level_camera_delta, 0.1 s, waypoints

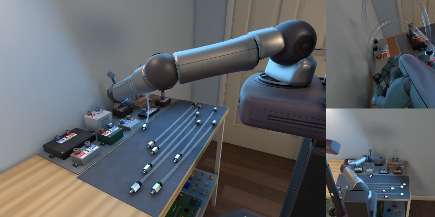R -234 383 987, -53 59 61, 76 3 64, 5, tips 19 32 106, 19 61 108, 7 45 63, -10 44 55, -22 42 51. Base. Camera 451, -1 40 91, 100 3 0

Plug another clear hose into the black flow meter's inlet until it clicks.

R500510499500500500495t502521487i504479486m500501499r500500499l501500500 B500500500
